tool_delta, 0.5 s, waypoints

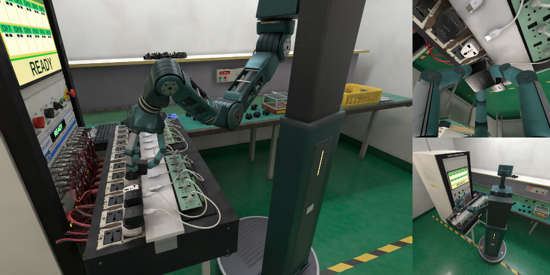R -182 301 507, -19 96 -21, 69 -2 -73, 35, tips 0 -26 151, 20 11 151, -24 14 151. Base. Camera 540, -1 41 91, 100 2 0

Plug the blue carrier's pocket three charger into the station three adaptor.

R495515505505525491485t500530484i472484482m534478476 B500500500
